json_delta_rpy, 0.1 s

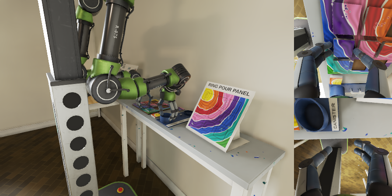R 313 -165 88, 0 0 -100, 6 -100 0, 55, tips 0 -37 145, 12 36 147, -12 36 147. L 395 170 29, 6 0 -100, 100 -2 6, 53, tips 0 35 145, 12 -35 146, -12 -35 146. Base. Camera -198 -737 420, 53 79 -30, 83 -56 0

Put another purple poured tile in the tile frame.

{"left": {"position": {"x": -0.4, "y": 0.0, "z": 1.0}, "grip": 0.44}}
